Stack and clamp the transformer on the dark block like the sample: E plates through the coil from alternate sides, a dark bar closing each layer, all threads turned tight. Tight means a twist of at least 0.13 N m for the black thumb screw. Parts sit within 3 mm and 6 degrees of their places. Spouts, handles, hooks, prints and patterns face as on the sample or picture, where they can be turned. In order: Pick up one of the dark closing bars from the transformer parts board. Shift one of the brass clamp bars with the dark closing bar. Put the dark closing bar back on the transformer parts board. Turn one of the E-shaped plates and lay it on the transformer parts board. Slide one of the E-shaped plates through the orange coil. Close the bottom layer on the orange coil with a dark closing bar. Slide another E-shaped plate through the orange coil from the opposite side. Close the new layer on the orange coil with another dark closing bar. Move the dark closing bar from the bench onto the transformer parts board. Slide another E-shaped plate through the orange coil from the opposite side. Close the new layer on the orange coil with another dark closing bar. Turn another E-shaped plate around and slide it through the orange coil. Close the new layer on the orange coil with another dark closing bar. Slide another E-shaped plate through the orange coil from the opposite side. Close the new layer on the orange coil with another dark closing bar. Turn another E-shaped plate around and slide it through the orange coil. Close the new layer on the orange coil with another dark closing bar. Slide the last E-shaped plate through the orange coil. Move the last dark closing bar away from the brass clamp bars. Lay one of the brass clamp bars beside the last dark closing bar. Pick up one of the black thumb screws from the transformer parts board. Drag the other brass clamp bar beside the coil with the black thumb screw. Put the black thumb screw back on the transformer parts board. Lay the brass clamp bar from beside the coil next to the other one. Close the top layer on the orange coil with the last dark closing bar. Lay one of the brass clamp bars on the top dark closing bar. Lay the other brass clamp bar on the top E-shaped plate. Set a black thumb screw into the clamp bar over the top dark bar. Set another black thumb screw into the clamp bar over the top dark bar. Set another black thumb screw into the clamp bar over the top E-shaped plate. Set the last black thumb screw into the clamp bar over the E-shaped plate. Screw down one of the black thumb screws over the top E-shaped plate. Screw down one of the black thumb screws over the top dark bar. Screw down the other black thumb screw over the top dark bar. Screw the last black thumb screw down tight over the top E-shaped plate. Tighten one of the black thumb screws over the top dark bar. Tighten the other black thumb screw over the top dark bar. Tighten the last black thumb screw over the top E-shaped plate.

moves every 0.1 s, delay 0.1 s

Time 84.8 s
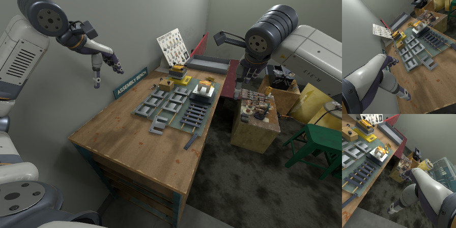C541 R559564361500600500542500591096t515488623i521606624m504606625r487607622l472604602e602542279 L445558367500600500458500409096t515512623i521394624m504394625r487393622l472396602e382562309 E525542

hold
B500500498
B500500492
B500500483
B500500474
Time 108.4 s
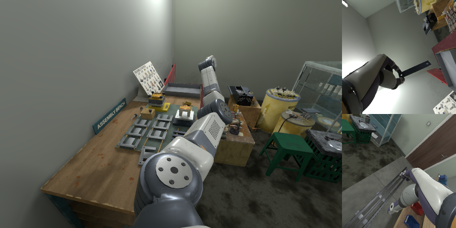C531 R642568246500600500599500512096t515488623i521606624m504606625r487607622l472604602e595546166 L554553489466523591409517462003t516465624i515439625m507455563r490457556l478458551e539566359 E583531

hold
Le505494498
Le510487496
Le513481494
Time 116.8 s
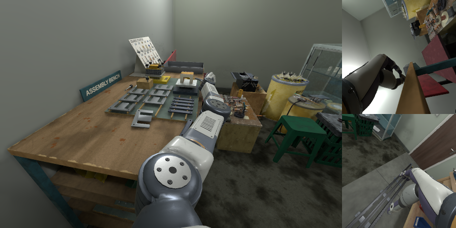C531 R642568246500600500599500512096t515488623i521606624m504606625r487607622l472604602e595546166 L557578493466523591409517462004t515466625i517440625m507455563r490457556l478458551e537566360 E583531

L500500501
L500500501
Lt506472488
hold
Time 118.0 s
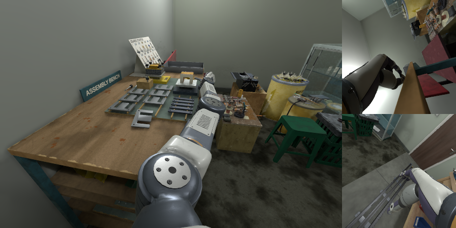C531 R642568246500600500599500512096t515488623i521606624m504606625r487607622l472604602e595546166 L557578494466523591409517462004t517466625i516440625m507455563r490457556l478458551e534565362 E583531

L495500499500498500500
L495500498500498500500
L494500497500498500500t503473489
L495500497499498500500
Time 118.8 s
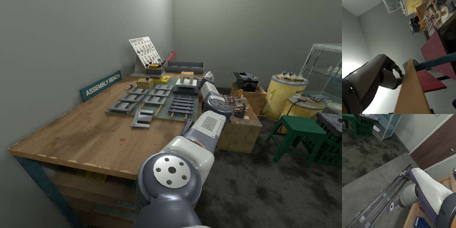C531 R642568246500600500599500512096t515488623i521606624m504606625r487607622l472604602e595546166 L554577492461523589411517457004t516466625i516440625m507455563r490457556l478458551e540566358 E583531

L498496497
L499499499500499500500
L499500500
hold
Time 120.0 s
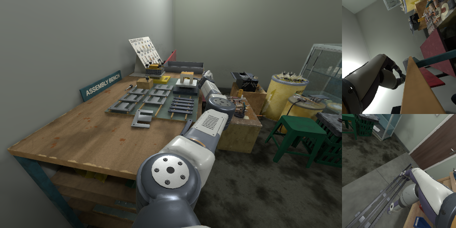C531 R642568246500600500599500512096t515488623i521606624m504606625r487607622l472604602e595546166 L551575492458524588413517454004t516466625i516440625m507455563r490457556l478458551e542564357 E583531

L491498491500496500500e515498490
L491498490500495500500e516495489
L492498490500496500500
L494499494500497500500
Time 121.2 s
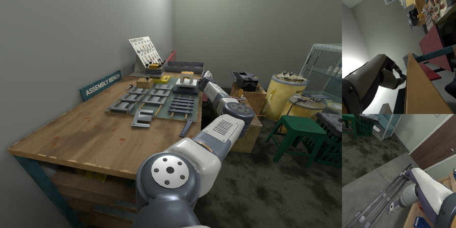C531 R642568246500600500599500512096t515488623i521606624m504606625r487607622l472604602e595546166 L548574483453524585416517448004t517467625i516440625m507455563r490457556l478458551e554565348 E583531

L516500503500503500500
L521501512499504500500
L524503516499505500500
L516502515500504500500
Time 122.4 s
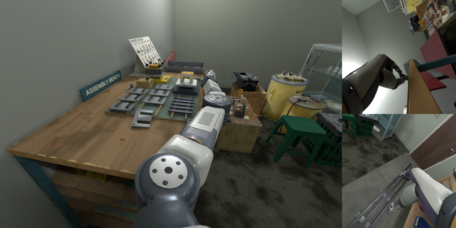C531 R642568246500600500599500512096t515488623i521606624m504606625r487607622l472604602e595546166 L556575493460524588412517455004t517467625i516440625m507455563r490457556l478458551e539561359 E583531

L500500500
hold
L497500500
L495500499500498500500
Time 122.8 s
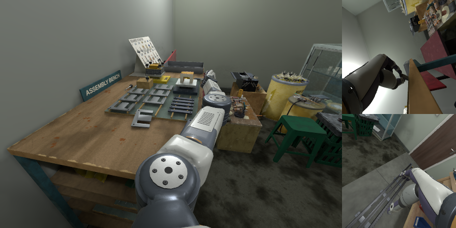C531 R642568246500600500599500512096t515488623i521606624m504606625r487607622l472604602e595546167 L556575493460524588412517456004t517467625i516440625m507455563r490457556l478458551e539561360 E583531

L495499498500496500500
L496498497500495500500
L495497497500494500500
L495497496500493500500
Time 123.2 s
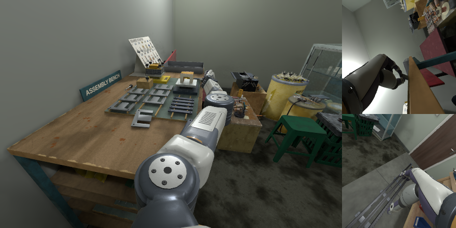C531 R642568246500600500599500512096t515488623i521606624m504606625r487607622l472604602e595546167 L554574492455524586414517451004t517467625i516440625m507455563r490457556l478458551e541560358 E583531

L494497494500493500500
L494498493500493500500
L495499493500493500500
L495499493500493500500
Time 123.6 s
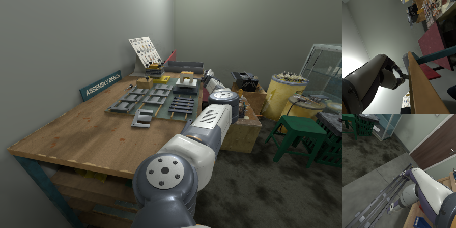C531 R642568246500600500599500512096t515488623i521606624m504606625r487607622l472604602e595546167 L551573489447524581420517443004t517467625i516440625m507455563r490457556l478458551e544556356 E583531

hold
hold
L500500499
hold
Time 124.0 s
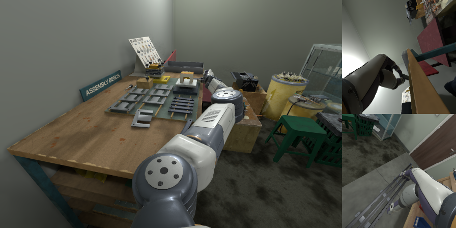C531 R642568246500600500599500512096t515488623i521606624m504606625r487607622l472604602e595546167 L550573488443524579422517439004t517467625i516440625m507455563r490457556l478458551e546555355 E583531

Lt502471488i504526488
hold
L503500499
L507499497500501500500
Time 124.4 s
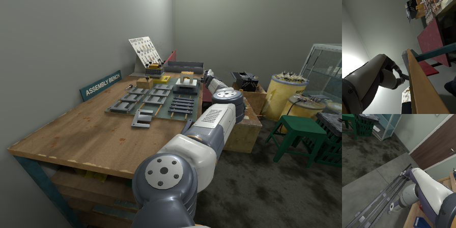C531 R642568246500600500599500512096t515488623i521606624m504606625r487607622l472604602e595546167 L550573488443524579422517439004t516467625i516440625m507455563r490457556l478458551e547555355 E583531

L512495491500502500500
L513491485500502500500
L515485481500502500500
L513482481
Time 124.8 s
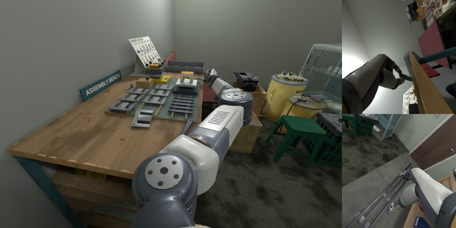C531 R642568246500600500599500512096t515488623i521606624m504606625r487607622l472604602e595546166 L555571483445524580421517441004t515466625i516440625m507455563r490457556l478458551e552554351 E583531

L508487487
Lt505472488
hold
hold
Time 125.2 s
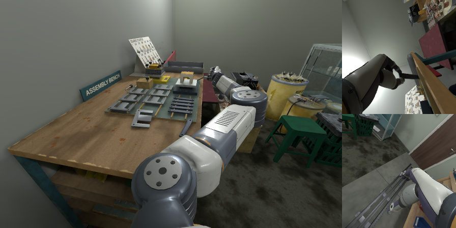C531 R642568246500600500599500512096t515488623i521606624m504606625r487607622l472604602e595546167 L558566479446524581421517442004t515466625i516440625m507455563r490457556l478458551e558551345 E583531

hold
hold
R500499500 L500498500
R500495500e500494499 L500495500e500495500
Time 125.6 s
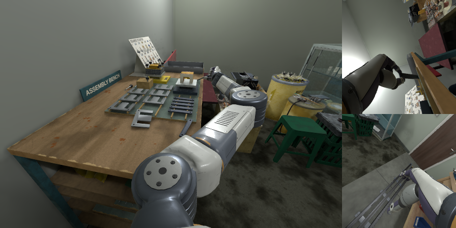C531 R642568246500600500599500512096t515488623i521606624m504606625r487607622l472604602e595546167 L558566479446524581421517442004t517466625i516440625m507455563r490457556l478458551e558551345 E583531

R500489500e500488499 L500490500e500490500
R499484500e500483499 L500485500e500485500
R499481500e500480500 L500480500e500480500
R500476500e500477500 L500475500e500476500
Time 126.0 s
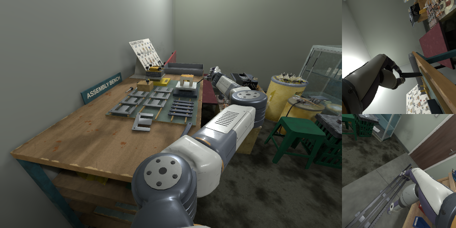C531 R642568246500600500599500512096t515488623i521606624m504606625r487607622l472604602e595547166 L558567479446524581421517442004t517466625i516440625m507455563r490457556l478458551e558552345 E583531

R501471500e500474501 L500471500e499471500
R500472500e500474501 L500472500e500472500
R499475500e500475500 L500475500e500475500
R500478500e500477500 L500477500e500477500
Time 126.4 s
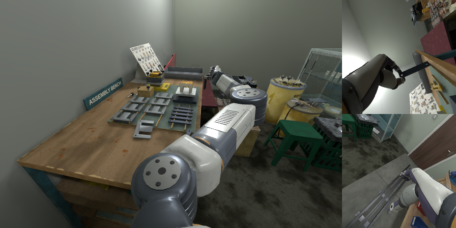C531 R642567246500600500599500512096t515488623i521606624m504606625r487607622l472604602e595547167 L558565479446524581421517442004t517466625i516440625m507455563r490457556l478458551e558551345 E583531

R500478500e500478500 L500477500t501472488e500478500
R500478499e500478500 L500478500e500478500
R500477500e500477500 L500477500e500478500
R500477500e500477500 L500477500e500478500
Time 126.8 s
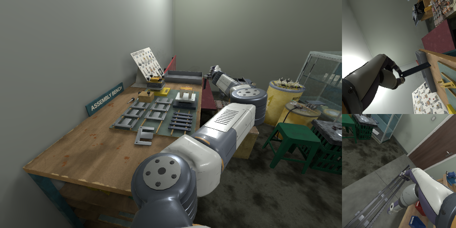C531 R642566246500600500599500512096t515488623i521606624m504606625r487607622l472604602e595546167 L558565479446524581421517442004t516466625i516440625m507455563r490457556l478458551e557551345 E583531

R500478500e500478500 L500477500e500478500
R500480500e500479500 L500479500e501479500
R500479500e500478500 L500478500e500479500
R500478500e500478500 L500478500e500478500
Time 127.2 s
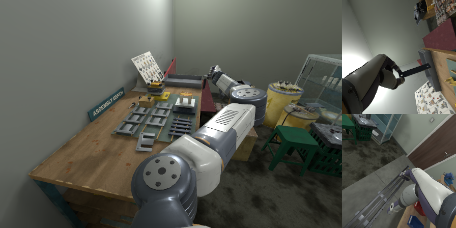C531 R642567246500600500599500512096t515488623i521606624m504606625r487607622l472604602e595546167 L558565479446524581421517442004t516466625i516440625m507455563r490457556l478458551e557551345 E583531

R500477500e500478500 L500478500e500478500
R500478500e500478500 L500478499e500478500
R500479500e500479500 L500479500e500480499
R500480499e500480500 L500480500e500480500
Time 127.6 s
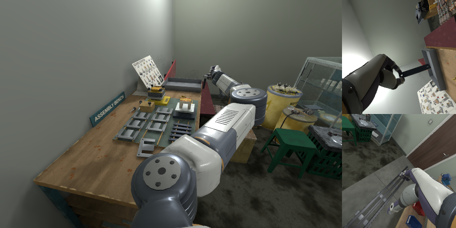C531 R642566246500600500599500512096t515488623i521606624m504606625r487607622l472604602e595546167 L558565479446524581421517442004t516466625i516440625m507455563r490457556l478458551e557550345 E583531

R500480500e500480500 L500480500e500480500
R500483500e500482499 L500482500e501483500
R500487500e501484499 L500486500e501487500
R500493500 L500493500e501494499
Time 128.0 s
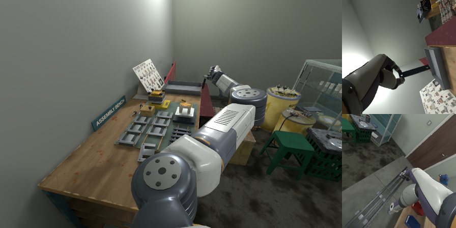C531 R642567246500600500599500512096t515488623i521606624m504606625r487607622l472604602e595546167 L558566479446524581421517442004t516466625i516440625m507455563r490457556l478458551e557551345 E583531

L500498500e500498500
Le500500500
hold
hold
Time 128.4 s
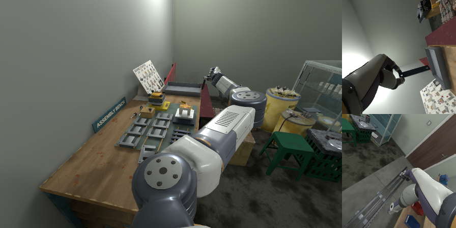C531 R642569246500600500599500512096t515488623i521606624m504606625r487607622l472604602e595547166 L558567479446524581421517442004t516466625i516440625m507455563r490457556l478458551e557552345 E583531

hold
L495494494
L489490487
L479491476500499501500
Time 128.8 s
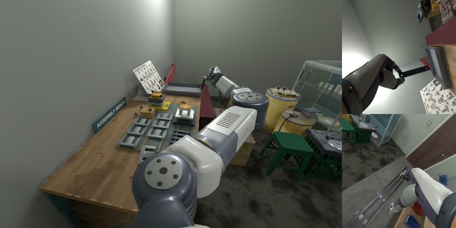C531 R642569246500600500599500512096t515488623i521606624m504606625r487607622l472604602e595547166 L557566478446524581421517442004t516466625i516440625m507455563r490457556l478458551e559552344 E583531

L470495468500497501500
L464497462500495501500
L462499460500493501500e520513470
L461500459500492502500e517507473
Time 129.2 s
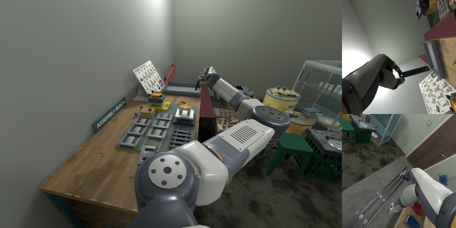C531 R642569246500600500599500512096t515488623i521606624m504606625r487607622l472604602e595547166 L544564464442523578423516438004t515466625i516440625m507455563r490457556l478458551e567560334 E583531

L461502458499490503500e515504474
L462508461499488503500e512507477
L466518465499487504500e510510478
L473533472498485504500t504472488e507512482
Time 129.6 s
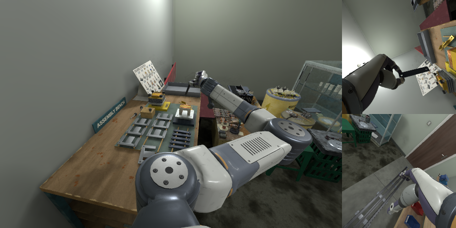C531 R642569246500600500599500512096t515488623i521606624m504606625r487607622l472604602e595546167 L528566447431521569432513428004t515466624i516440625m507455563r490457556l478458551e574564323 E583531

L478545477498483504500e505512485
L481551481498482505500
L483551483497482505500
L485547485497482505500
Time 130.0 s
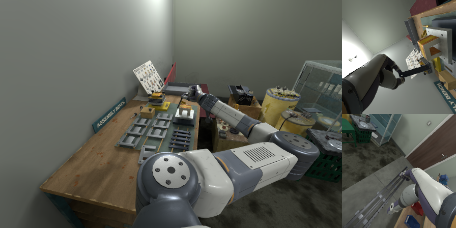C531 R642569246500600500599500512096t515488623i521606624m504606625r487607622l472604602e595547166 L518584437416518551450507414004t516466625i516440625m507455563r490457556l478458551e576570316 E583531

L487542487497482504500
L489535489497485503500
L492527492498488502500
L495518495499493501500
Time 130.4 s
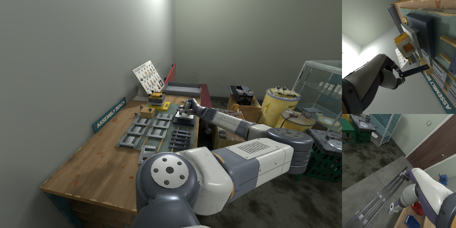C531 R642569246500600500599500512096t515488623i521606624m504606625r487607622l472604602e595547166 L512601431406515530470502404004t517466625i516440625m507455563r490457556l478458551e575567319 E583531

L497512498499497501500
L499507499
L500504499500499500500
hold
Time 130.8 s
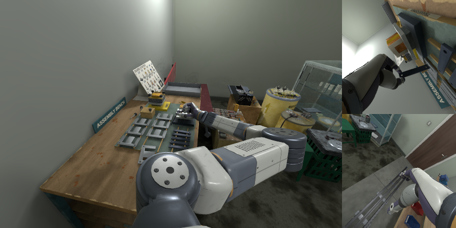C531 R642569246500600500599500512096t515488623i521606624m504606625r487607622l472604602e595547166 L511605430404514525475500403004t517466625i516440625m507455563r490457556l478458551e574568321 E583531

L500500500
hold
hold
hold
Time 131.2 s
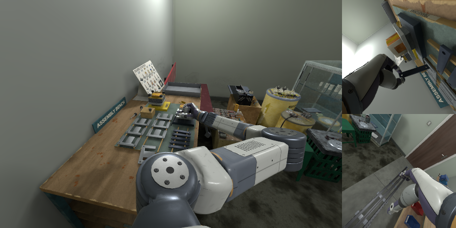C531 R642569246500600500599500512096t515488623i521606624m504606625r487607622l472604602e595547166 L511606430404514524476501403004t517466625i516440625m507455563r490457556l478458551e574568321 E583531

hold
L499499500
hold
hold
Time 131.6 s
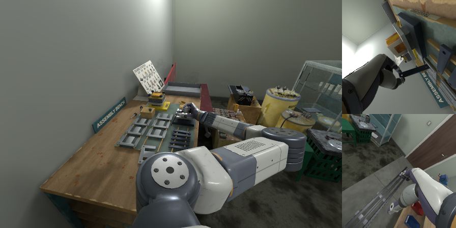C531 R642569246500600500599500512096t515488623i521606624m504606625r487607622l472604602e595547166 L511606430404514524476501403004t517466625i516440625m507455563r490457556l478458551e574568321 E583531

hold
L506505499500499500500
L511510499500498500500
L514514498500498500500
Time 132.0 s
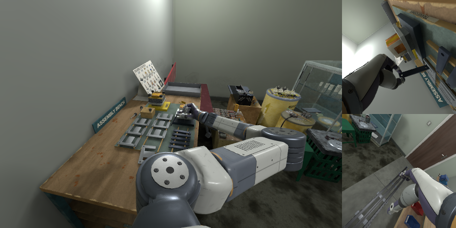C531 R642569246500600500599500512096t515488623i521606624m504606625r487607622l472604602e595547166 L513607429404514523476501403004t517466625i516440625m507455563r490457556l478458551e574568321 E583531

L514515497
L517514496
L520514496
R500500500 L522519496
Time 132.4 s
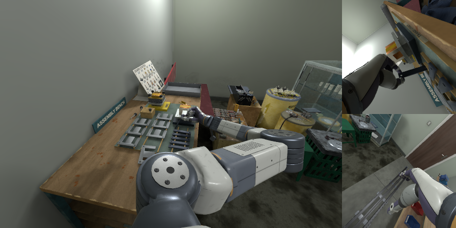C531 R642569246500600500599500512096t515488623i521606624m504606625r487607622l472604602e595547167 L519612428403514522478501403004t515466624i516440625m507455563r490457556l478458551e574569321 E583531

L522523496
L520525496
L518525496
L514523496
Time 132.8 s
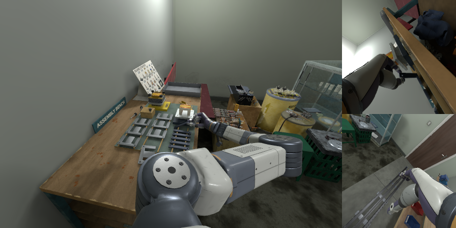C531 R642569246500600500599500512096t515488623i521606624m504606625r487607622l472604602e595547166 L528622426403514522478501402004t516466625i516440625m507455563r490457556l478458551e574573319 E583531

L510521497
L506517498
L503514499
L501509500
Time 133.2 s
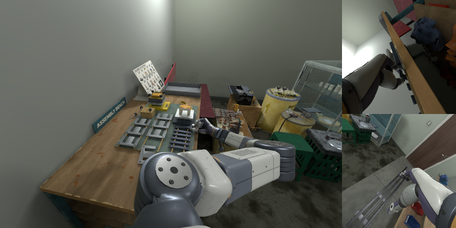C531 R642569246500600500599500512096t515488623i521606624m504606625r487607622l472604602e595547166 L532630425403514522478501402004t516466625i516440625m507455563r490457556l478458551e572578320 E583531

L500506500
hold
hold
hold
Lt501485495i502514495
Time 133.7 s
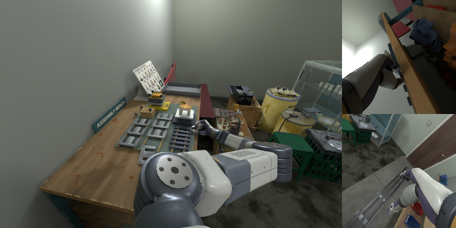C531 R642569246500600500599500512096t515488623i521606624m504606625r487607622l472604602e595547166 L532632425403514522478501402004t516466625i516440625m507455563r490457556l478458551e571580321 E583531

Lt500499500i500501500
Lt500502500i500498500
Lt500504500i500496500
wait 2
Lt500502500i499500500m500501504r500502503l501502502
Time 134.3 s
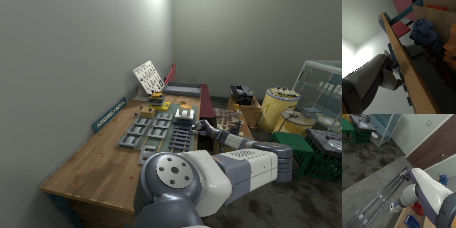C531 R642569246500600500599500512096t515488623i521606624m504606625r487607622l472604602e595547166 L532632425403514522478501402010t516470625i516436625m507455563r490457556l478458551e571580321 E583531

Lm500502507r500503504l500501503
Lt499501500m500502508r500502507l501502506
Lt499500500m500500504l500500504
Lm499499504r500500504l500500502
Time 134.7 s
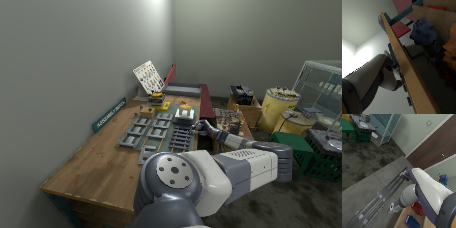C531 R642569246500600500599500512096t515488623i521606624m504606625r487607622l472604602e595547166 L532632425403514522478501402010t516472625i515435626m507457569r490460560l478460554e571580321 E583531

Lm499500502r500500502l500500502
Lm500500502r500500502
L502499500m500500502r500500502
L506498499l501500501
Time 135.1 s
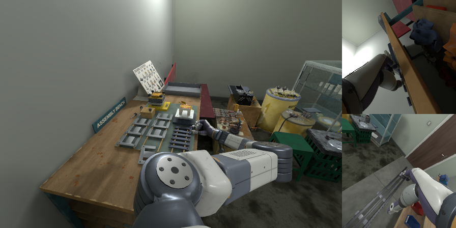C531 R642569246500600500599500512096t515488623i521606624m504606625r487607622l472604602e595547166 L532632425403514522478501402010t515472625i515435625m506457573r490460565l478460558e571580321 E583531

L510496499
L512492498
L512484498l500501501
L510475498
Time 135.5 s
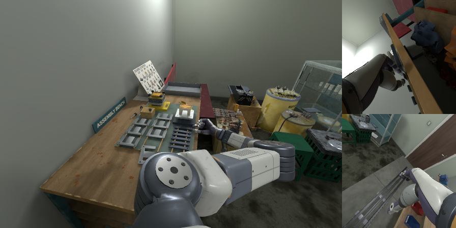C531 R642569246500600500599500512096t515488623i521606624m504606625r487607622l472604602e595547166 L536629425403514522478501403010t515472625i515435625m506457574r490460566l479460559e572578320 E583531

L506473498
L502479499
L500487500
hold
